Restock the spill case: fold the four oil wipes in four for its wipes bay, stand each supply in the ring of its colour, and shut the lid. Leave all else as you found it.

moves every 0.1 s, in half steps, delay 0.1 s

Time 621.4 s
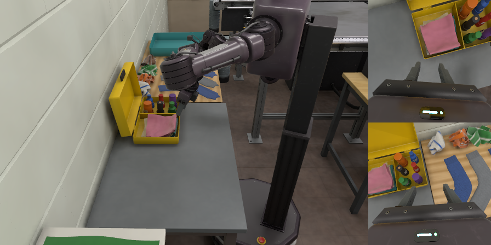C537 R504679609446584510518500598071e606666574 L496685518471595512537499593047e497600443

R466476474500496504500e475500523 L511496443
R466476474500498504504e470500519 L509496446500498500500
R466476474499498506500e469498513 L509498451
R466476474500498504503e467498512 L509498455500498500500
R466478474501496503500e467494512 L509498460
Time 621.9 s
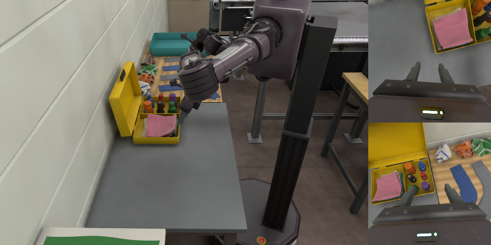C537 R494673601442581509516500599081e599666580 L498685503471595512536499593047e511597425

R464478473501496503503e464492513 L507500463499498502500
R465478471e459492519 L508500466
R465476471499498502503e453490521 L508498466500498500500
R463474467500496500500e451486517 L507498468
R461474467500496500504e449482512 L507498470500498500500
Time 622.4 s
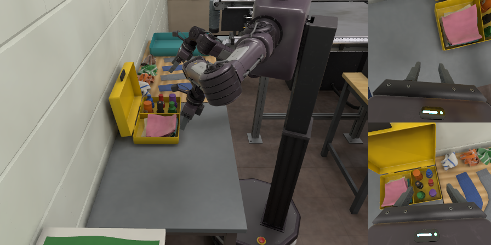C537 R483667593441580508513500599087e589664586 L500685493470595511534500594047e524595415

R459472466e449480503 L507498470
R457474465498498499503 L507500470498498499500
R457474465500496500500 L507500470e543500482
R457474465500496500503 L504498471499496502500e554514483
R459474466 L503496472499496502500e560534484
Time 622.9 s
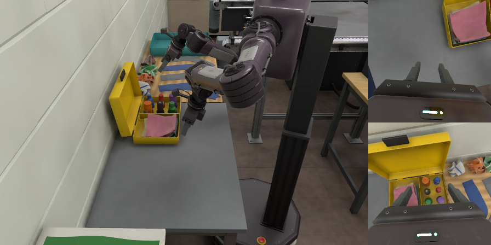C537 R471660583441581506510499599097e575658588 L500685484471595510533500595047e537592409

R465478471499498502500 L508498484500498500500e553546489
R482488486e488494485 L508500497503500499500e527530496
R498494499500498500500e507504499 Le504508500
Re513508505
hold
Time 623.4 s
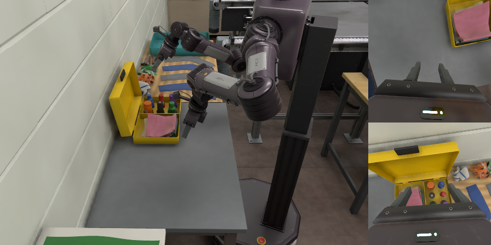C537 R464657578441581505508499600097e569655586 L501685481471595510531499595047e548600406

Re513508500
hold
R496496495499500502503e504502497 L502498496
R473488482499498502500e481490488 L504498488e525518499
R467486476e470482485 L505498487e534526499
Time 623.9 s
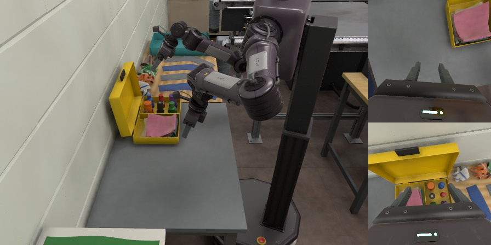C537 R463656578441581505508500600097e572657587 L501685480471595510531499595047e549600406

R481488484e482488491 L504498493e518516500
Re498498499 Le500504500
hold
hold
R504498502500500500503e501500503
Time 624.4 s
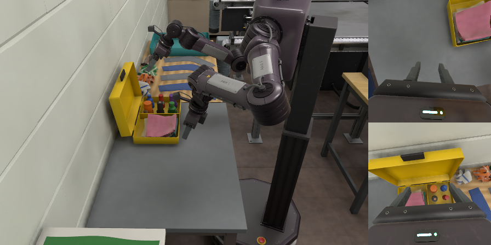C537 R459655575441581505508500600100e568655585 L501685479471595510531499595047e554603406

R488494492e489492499 L503498495499498502500
R470488480500498500500e469478491 L505498489e520512501
R468488479e470478489 L505498489500498500500e521516502
R487494491500498500500e484488496
Re495496502
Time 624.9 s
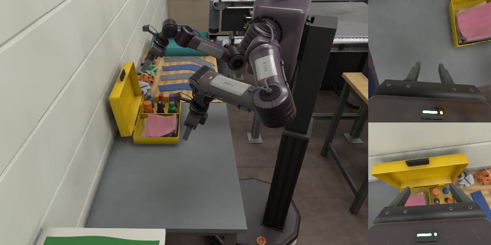C537 R453653571441581504507499600103e564652585 L502685477470595510530500595047e558605406

hold
R498496499 L504498502
R478494486498498499500e471476499 L505500496
R464492479e461466498 L505500489e517508502
R478494486e473476500 Le511508501
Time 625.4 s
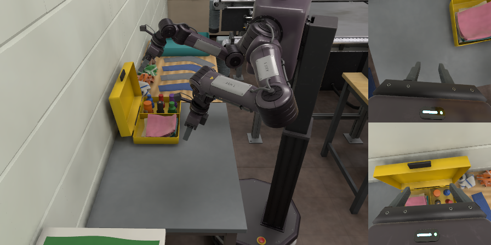C537 R449652570442581503506500600103e561650585 L502685476470595510530500595047e559606406

Re487488503
R503496504500500500500
R503496504500500500503e490490506 L504498502
R486496493e475476505 L504498497
R462494483499498497500e460458500 L504498493
